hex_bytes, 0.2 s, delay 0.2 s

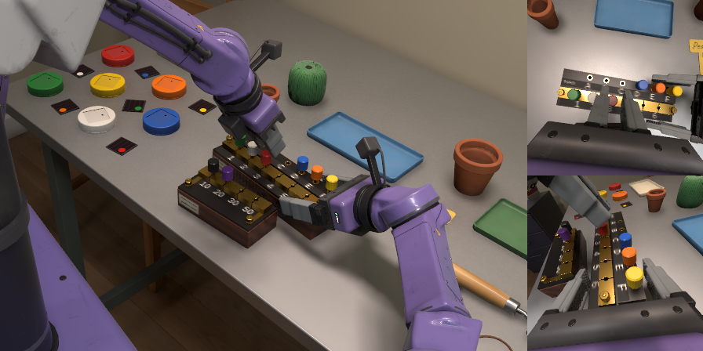R 109 688 830, -61 42 67, 74 0 67, 84. L 43 632 889, 37 86 34, 68 0 -73, 22. Camera 732, 3 62 78, 100 -5 0

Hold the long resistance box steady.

7B48077CA8137E98031B88A08E0850800800800C41
